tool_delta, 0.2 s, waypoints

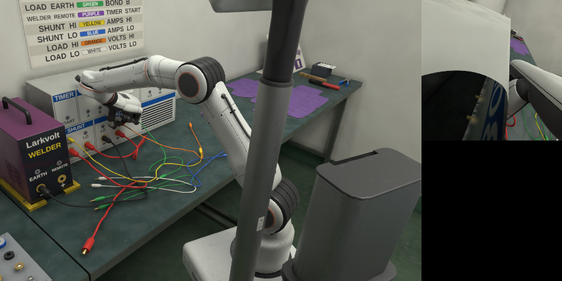R -302 619 1189, -15 96 25, 66 -9 74, 0, tips 25 53 155, 28 77 157, 9 64 89, -14 61 79, -31 59 72. Base. Camera 717, 4 49 87, 100 -8 0

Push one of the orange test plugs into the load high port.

R500500500500500500500t503516492i502485490m500500500r500500500l500501499 B500499500
